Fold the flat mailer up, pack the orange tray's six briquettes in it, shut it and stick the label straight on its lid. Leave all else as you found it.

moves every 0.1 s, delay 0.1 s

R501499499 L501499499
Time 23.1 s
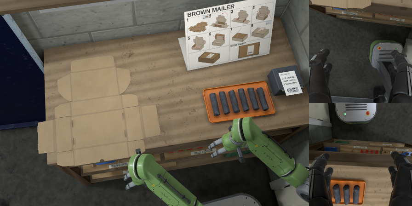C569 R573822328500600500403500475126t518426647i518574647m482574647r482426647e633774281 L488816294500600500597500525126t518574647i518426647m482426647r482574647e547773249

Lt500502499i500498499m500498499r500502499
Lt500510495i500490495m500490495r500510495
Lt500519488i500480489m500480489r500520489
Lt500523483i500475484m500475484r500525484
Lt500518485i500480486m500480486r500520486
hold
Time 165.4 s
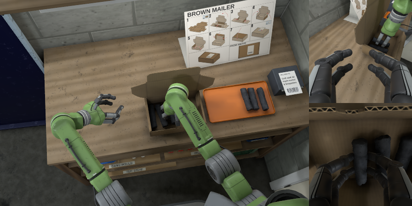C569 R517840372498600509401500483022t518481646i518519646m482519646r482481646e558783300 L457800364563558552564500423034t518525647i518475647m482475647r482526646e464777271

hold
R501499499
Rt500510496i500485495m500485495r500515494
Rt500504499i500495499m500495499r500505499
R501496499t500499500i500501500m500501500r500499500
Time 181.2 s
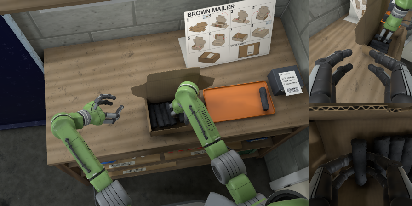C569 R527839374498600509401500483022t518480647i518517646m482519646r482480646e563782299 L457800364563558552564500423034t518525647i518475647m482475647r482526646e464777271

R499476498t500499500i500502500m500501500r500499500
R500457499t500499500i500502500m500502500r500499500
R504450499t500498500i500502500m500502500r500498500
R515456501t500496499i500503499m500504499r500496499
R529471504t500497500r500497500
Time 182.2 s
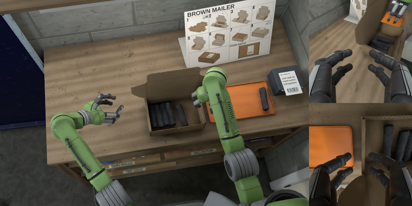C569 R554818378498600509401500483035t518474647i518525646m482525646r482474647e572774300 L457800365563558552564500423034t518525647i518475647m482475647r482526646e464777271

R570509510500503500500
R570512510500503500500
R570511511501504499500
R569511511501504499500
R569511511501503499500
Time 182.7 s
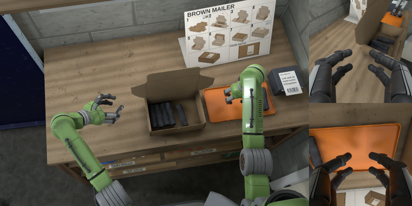C569 R590824384499600509401500488035t518474647i518525646m482526646r482474647e586777303 L457800364563558552564500423034t518525647i518475647m482475647r482526646e464777271

R568511511501503499500
R564510510501503499500
R551507507
R536504505501502499500
R518502502
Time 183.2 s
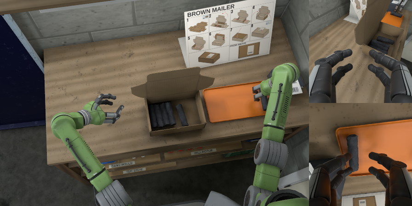C569 R621829390499600509400500493035t518474647i518525646m482526646r482474647e600777310 L457800365563558552564500423034t518525647i518475647m482475647r482526646e464777271

hold
hold
hold
hold
R500499500
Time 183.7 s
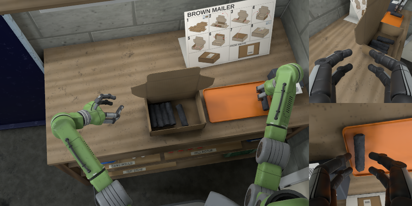C569 R624829390500600510400500494035t518474647i518525646m482526646r482474647e602777310 L457800364563558552564500423034t518525647i518475647m482475647r482526646e464777271

R500505499
R500516498
R500525497
R500527498
R501520498500500500500
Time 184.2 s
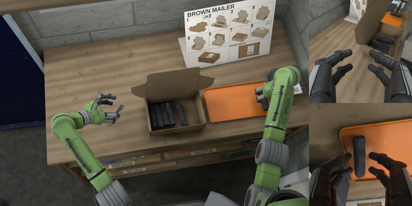C569 R624837390500600509400500494035t518474647i518525646m482526646r482474647e602779310 L457800364563558552564500423034t518525647i518475647m482475647r482526646e464777271

R501511498
hold
hold
hold
Rt500505500i500496500m500496500r500505500
hold
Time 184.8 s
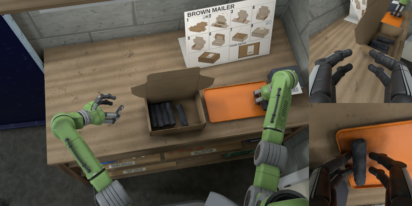C569 R624841390500600510400501494035t518474647i518525646m482526646r482475647e601782309 L457800364563558552564500423034t518525647i518475647m482475647r482526646e464777271

Rt500505500m500496500
Rt500505500i500496500m500496500r500505500
Rt500505500i500496500m500496500r500505500
Rt500501500m500496500r500505500
Rt500503499i500496499m500496499r500504499
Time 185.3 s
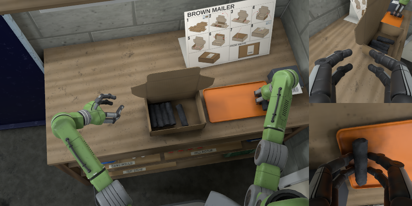C569 R624841390500600509400500494025t518481647i518521646m482522647r482480647e602782310 L457800365563558552564500423034t518525647i518475647m482475647r482526646e464777271

Rt500509497i500488496m500488496r500511496
Rt500514494i500481493m500481493r500519492
Rt500514494i500480492m500480492r500520491
R500491499r500519492
R500478499
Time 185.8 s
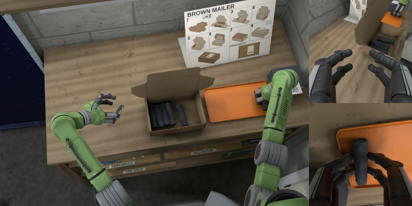C569 R624841390500600509400500494022t518482646i518520646m482520646r482482646e602782310 L457800365563558552564500423034t518525647i518475647m482475647r482526646e464777271

R496468498
R488464497
R472468495500499500500
R453477492499498500500
R438486489499497500500
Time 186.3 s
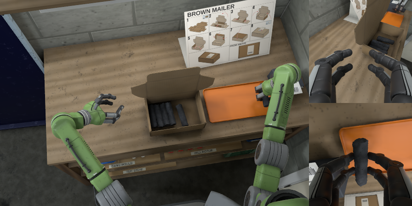C569 R619827389500599510400501493022t518482646i518520646m482520646r482482646e599776309 L457800364563558552564500423034t518525647i518475647m482475647r482526646e464777271

R431490488499497500500
R428492487499496501500
R428492487499496501500
R428492488500497501500
R428492488500497501500
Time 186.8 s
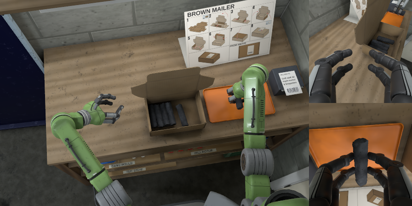C569 R585821383500600510401501488022t518482646i518520646m482520646r482482646e585775302 L457800364563558552564500423034t518525647i518475647m482475647r482526646e464777271

R427493487500497498500
R427494486500498494500
R431497487501499490500
R439502488502500488500
R454513491502501488500
